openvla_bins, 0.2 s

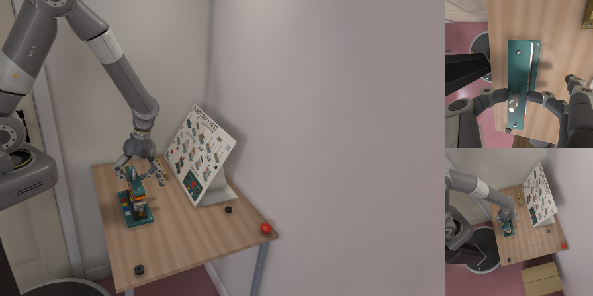R -327 117 1084, -24 90 37, 86 1 51, 31, tips 0 -30 158, 30 99 175, 0 24 160, -30 94 176. Base. Camera 1543, 9 -88 -46

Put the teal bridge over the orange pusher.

128 128 128 128 128 128 68 128 125 128 128 131 126 128 132 128 128 132 126 128 128 128
